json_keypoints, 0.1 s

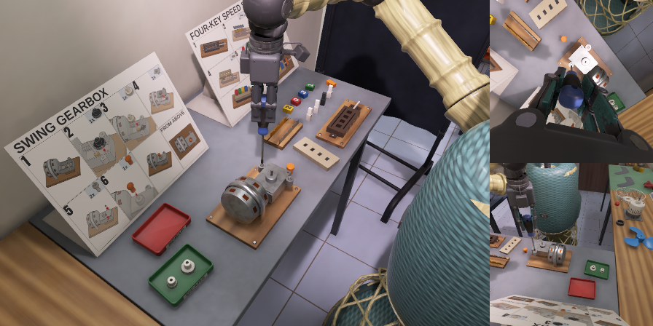R 544 80 252, -1 -1 -100, -50 87 0, 31. Camera 191 639 761, 41 -56 -72, -81 -59 0
{"arm": {"points": [545.1, 80.8, 371.5, 556.7, 57.9, 251.5, 531.4, 102.3, 251.5]}}

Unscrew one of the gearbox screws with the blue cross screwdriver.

{"arm": {"points": [543.6, 80.0, 372.3, 543.8, 69.6, 252.4, 542.3, 89.5, 252.3]}}
